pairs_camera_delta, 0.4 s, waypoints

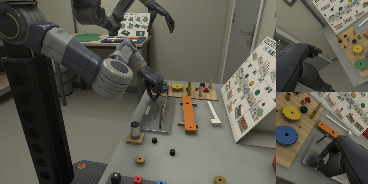R 72 16 908, 2 91 42, 96 9 -25, 2, tips 15 34 124, 16 58 125, 7 45 64, -10 42 56, -22 41 51. L 112 -315 1051, 2 91 42, -97 -8 22, 96, tips 15 12 123, 21 -106 124, 4 -106 125, -13 -107 122, -28 -104 102. Base. Camera 426, -2 -91 -42

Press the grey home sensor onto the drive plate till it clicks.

R: position x=+0 y=+3 z=+1 grip=-2 thumb thumb_x=+5 thumb_y=+35 thumb_z=-17 index index_x=+7 index_y=-33 index_z=-18 middle middle_x=+0 middle_y=+0 middle_z=+0 ring ring_x=+0 ring_y=+1 ring_z=+0 little little_x=+0 little_y=+0 little_z=+0 | L: position x=+0 y=+0 z=+0 | base forward=+1 left=+1 turn_left=+0.0
